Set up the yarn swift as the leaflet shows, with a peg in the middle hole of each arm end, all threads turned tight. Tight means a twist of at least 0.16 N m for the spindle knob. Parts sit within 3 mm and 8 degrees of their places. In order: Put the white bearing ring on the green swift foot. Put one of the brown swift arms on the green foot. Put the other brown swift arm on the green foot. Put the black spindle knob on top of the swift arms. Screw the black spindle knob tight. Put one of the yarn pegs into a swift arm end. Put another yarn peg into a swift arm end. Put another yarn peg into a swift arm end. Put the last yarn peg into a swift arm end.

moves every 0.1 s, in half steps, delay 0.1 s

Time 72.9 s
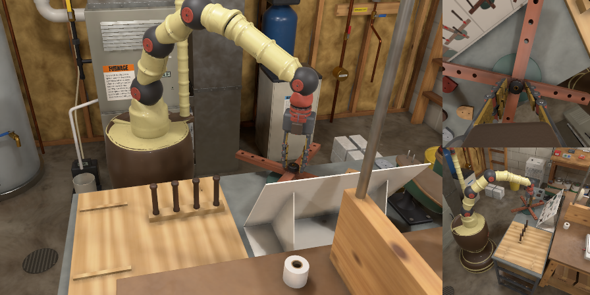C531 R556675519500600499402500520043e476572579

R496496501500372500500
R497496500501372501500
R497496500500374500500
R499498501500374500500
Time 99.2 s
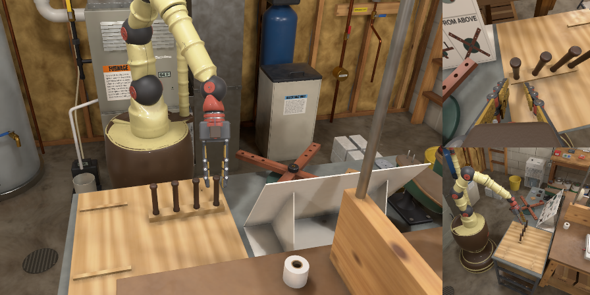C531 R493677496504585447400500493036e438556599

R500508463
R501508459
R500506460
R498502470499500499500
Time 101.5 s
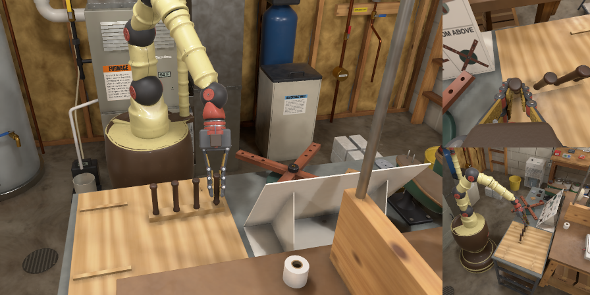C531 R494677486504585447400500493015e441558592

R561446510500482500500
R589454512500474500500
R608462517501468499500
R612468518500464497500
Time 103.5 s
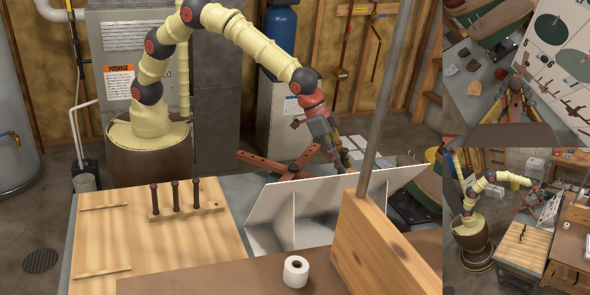C531 R587664499547585476455500411015e475571577

R496496501500498500500
hold
R497498500
hold
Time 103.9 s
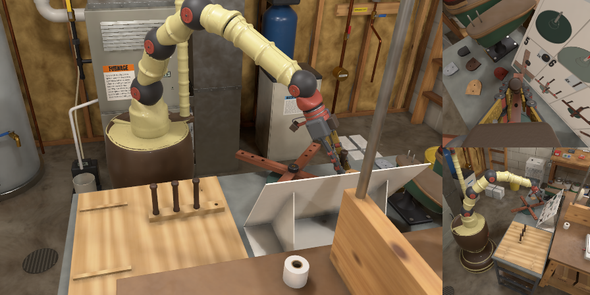C531 R587666499548585477456500410015e476571577

hold
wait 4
R497500500
R497502500
R497504500
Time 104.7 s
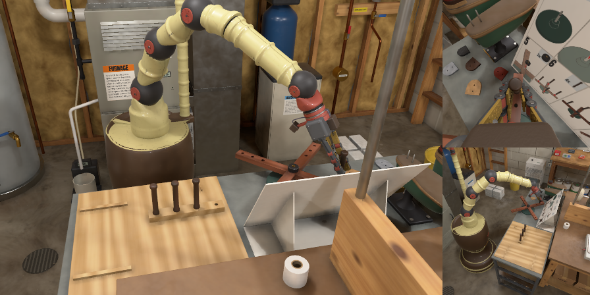C531 R587666499547585477456500410015e476572577

R496502501
R496504501
R497506500
R497506500
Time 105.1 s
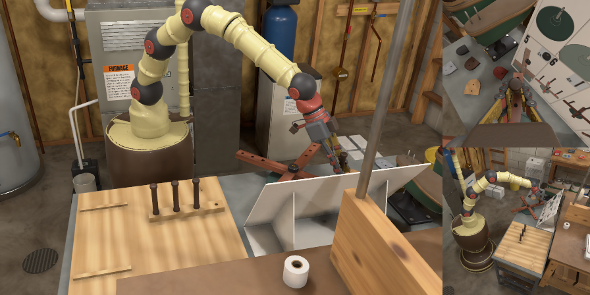C531 R587668499548585477456500410015e476572577

R497506500
R497506503
R497506503
R499506504
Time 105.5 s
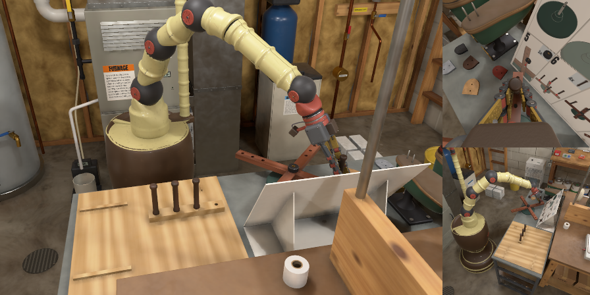C531 R587670499548585477456500410015e476573576

R500506503
R500506503
R499502501
hold
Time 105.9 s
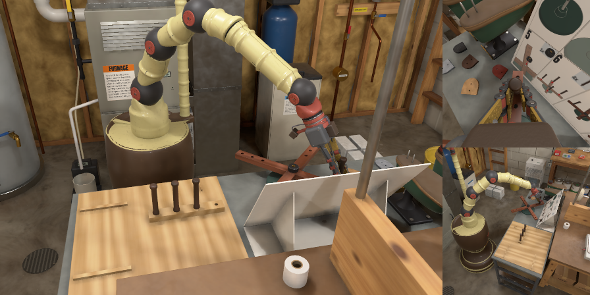C531 R587672500547585477456500410015e477573576

hold
R497496500500500500521
R497496500
hold
hold
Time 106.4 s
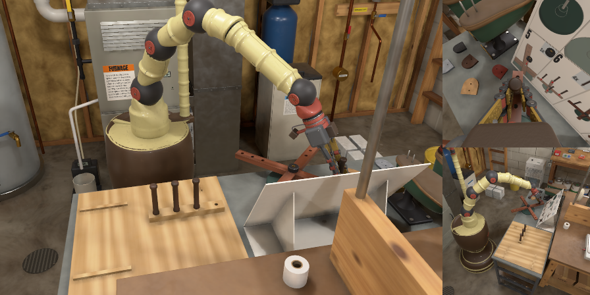C531 R587672500547585477456500410017e477573576

hold
hold
hold
hold
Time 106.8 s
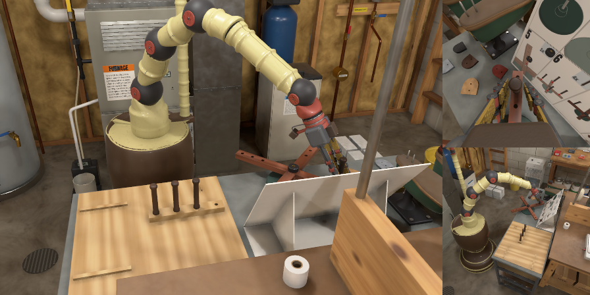C531 R587672500547585477456500410036e477573576

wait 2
R483484509
R470472516
R452456523
R442454527500502500500
R428454524500506500500
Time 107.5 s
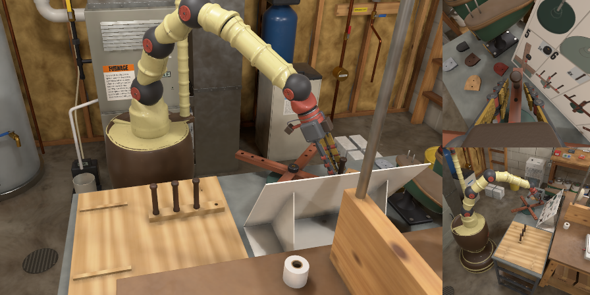C531 R582668502548585477456500410036e472569579

R414462522500510500500
R391478513501518501500
R373494506501526501500
R361508498501532501500
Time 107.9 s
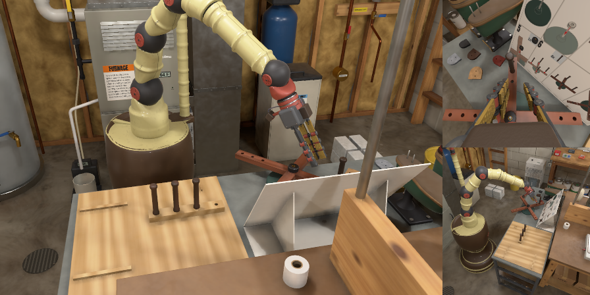C531 R565661506546584473449500414036e459560587

R359516495501536501500
R360520491501538501500
R360522491500538503500
R360522488500540503500
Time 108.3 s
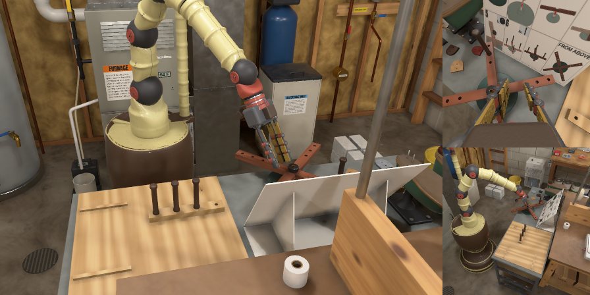C531 R538664506539584463431501428036e445554596

R357522488501540501500
R359522486501540501500
R359524486500538503500
R361524484500536503500
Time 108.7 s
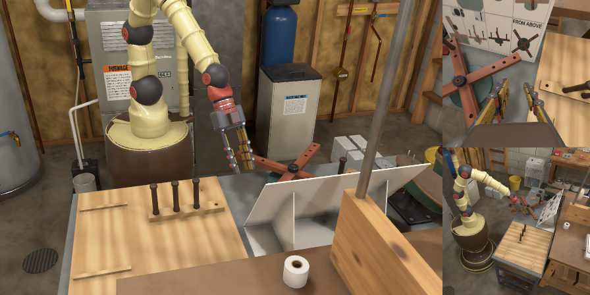C531 R510669504529584455414502449036e435552603

R366526479500534503500
R385524471500528503500
R409524464500522503500
R443518461500516503500
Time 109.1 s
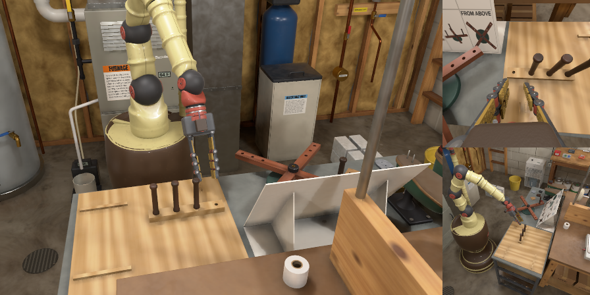C531 R484674500518585450405501469036e429552606

R472514466
R491504477
hold
hold
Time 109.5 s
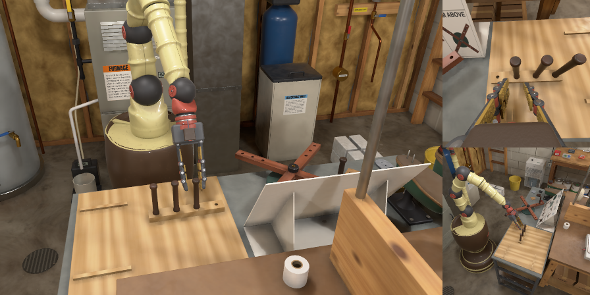C531 R477678493513585449403500476036e431554601

hold
R497498500
hold
hold
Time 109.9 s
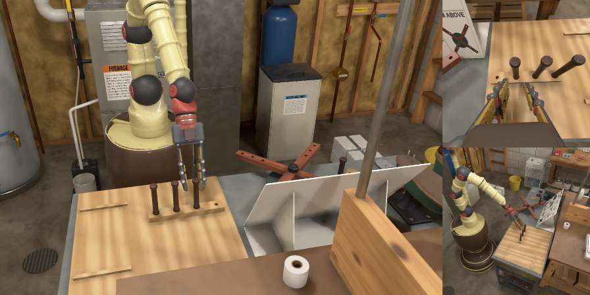C531 R477677493513585449403500476036e431554602

hold
R501500490
R503502477
R507506465
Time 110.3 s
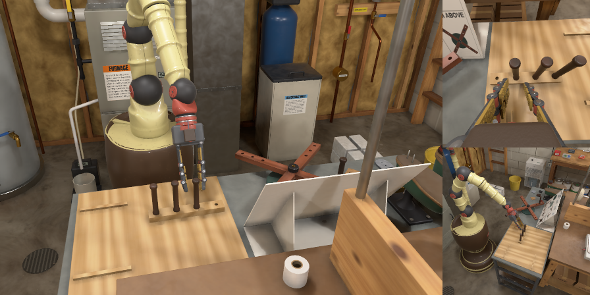C531 R477678491513585449403500476036e431554601

R508508458
R508508460
R504504470
R500500486
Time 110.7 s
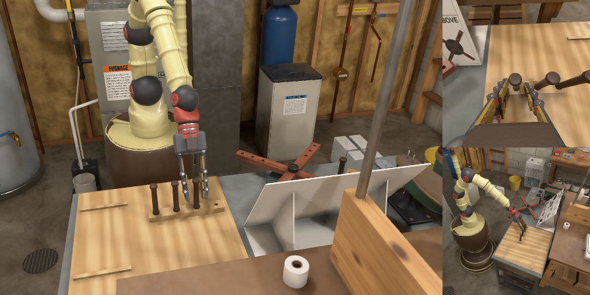C531 R479680483513585449403500476036e434556593

R499496496
hold
R499496501499500499473
hold
